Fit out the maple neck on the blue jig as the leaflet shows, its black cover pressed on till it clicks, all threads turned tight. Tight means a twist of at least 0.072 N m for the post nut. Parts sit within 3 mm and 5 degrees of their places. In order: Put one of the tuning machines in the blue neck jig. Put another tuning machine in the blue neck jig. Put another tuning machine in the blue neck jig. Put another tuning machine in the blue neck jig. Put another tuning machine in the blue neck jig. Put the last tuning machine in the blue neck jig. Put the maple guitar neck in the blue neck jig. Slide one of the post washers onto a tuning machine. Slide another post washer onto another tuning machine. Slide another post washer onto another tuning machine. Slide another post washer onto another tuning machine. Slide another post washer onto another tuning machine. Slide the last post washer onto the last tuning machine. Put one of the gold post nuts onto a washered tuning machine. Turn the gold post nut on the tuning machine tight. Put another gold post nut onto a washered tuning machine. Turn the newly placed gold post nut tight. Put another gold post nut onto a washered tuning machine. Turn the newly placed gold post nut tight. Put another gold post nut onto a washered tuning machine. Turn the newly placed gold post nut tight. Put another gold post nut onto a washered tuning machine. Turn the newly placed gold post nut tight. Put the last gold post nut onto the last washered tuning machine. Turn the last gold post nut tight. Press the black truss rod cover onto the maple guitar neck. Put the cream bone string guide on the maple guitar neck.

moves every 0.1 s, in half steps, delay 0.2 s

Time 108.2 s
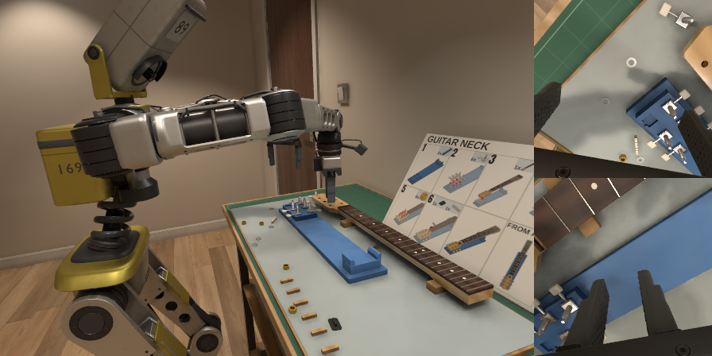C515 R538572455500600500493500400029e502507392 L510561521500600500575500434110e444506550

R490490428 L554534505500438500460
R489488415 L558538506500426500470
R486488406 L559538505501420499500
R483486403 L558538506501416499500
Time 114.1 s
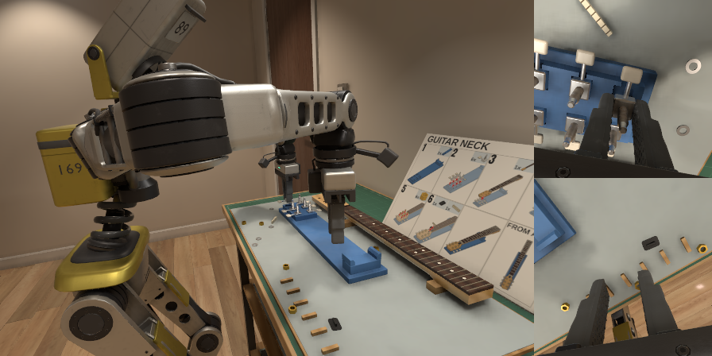C515 R523561374500600500493500400029e476503319 L510585496500600500474500596019e457513541

L500512500
L500508500
hold
hold
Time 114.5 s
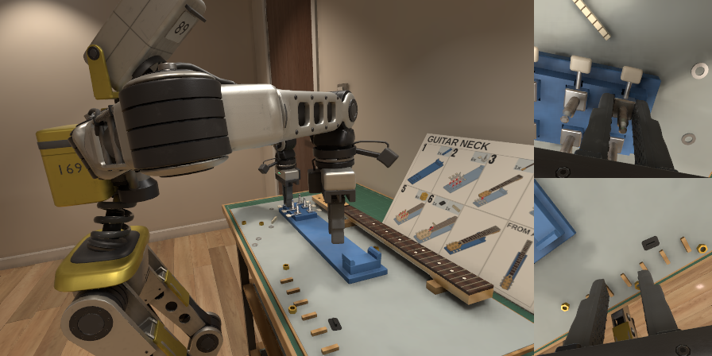C515 R523561374500600500493500400029e476503319 L510589496500600501474499597019e457515541

L500500500500500500510
hold
hold
hold
L500490500
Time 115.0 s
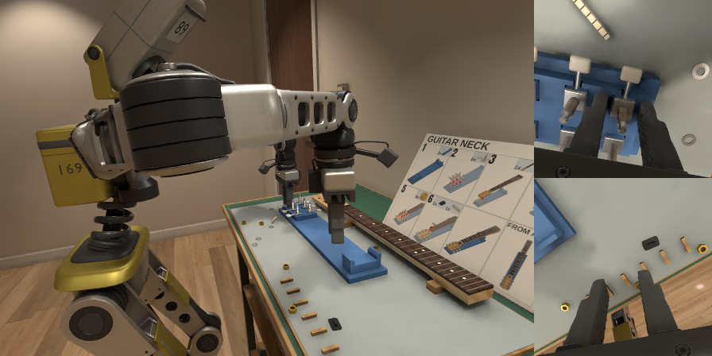C515 R523561374500600500493500400029e476503319 L510589496500600500474500597029e457515541

L500474500
L500454500
L500438500
L500436500499500499500
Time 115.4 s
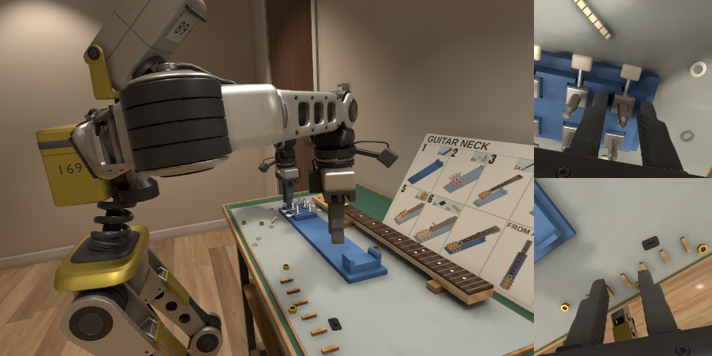C515 R523561374500600500493500400029e476503319 L510587496500600500474500597029e457514541

L500446500
L499464501
L500484500
hold
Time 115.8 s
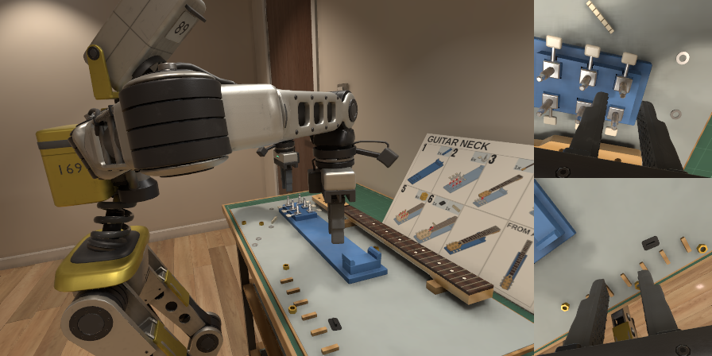C515 R523561374500600500493500400029e476503319 L510574496501600500474500597029e455508543

hold
L500500500 B500500505
B500500519
R500500503 L500500503 B500500537
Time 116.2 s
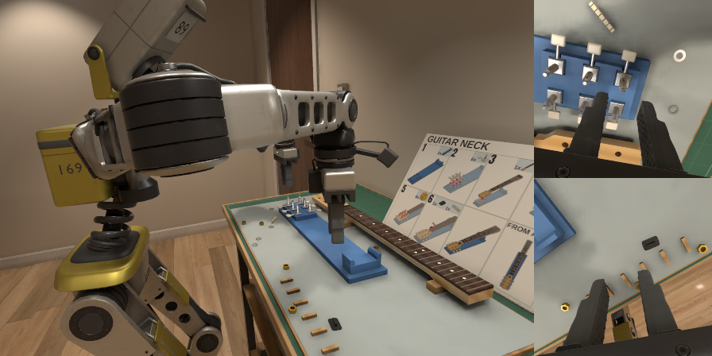C515 R523561374500600500493500400029e476503319 L510572496501600500474500597029e455508543

B500500550
R500500503 B500500554
B500500549
L499500499 B500500536
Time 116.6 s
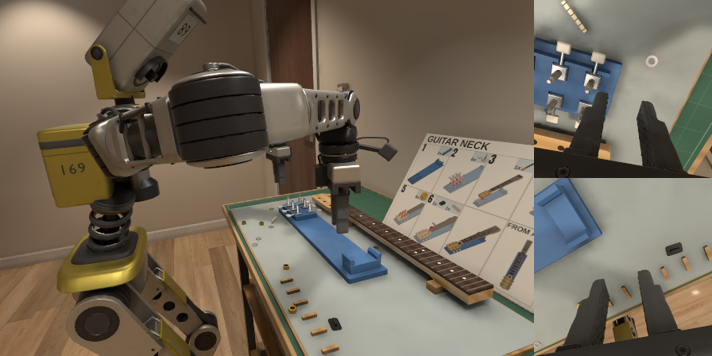C515 R528561386500600500503500400029e487503327 L502572506501600500464500593029e443508547

B500500517
R500500497 L501500499
hold
L501500499
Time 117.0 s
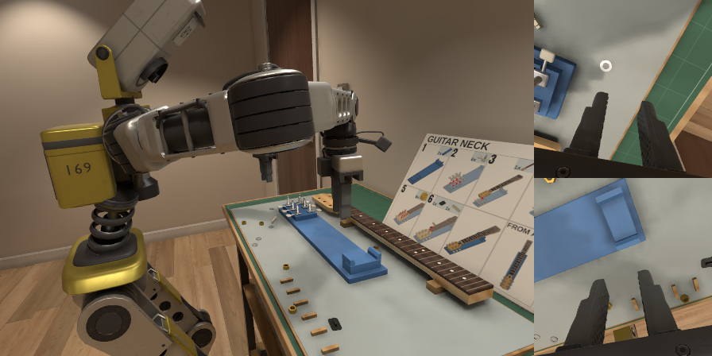C515 R532561400500600499514499401029e498503337 L493572516501600500454501589029e429508551

hold
hold
hold
R512506516500510500540 L509498486500530500540
R527514532500524500540 L518494472500562500540
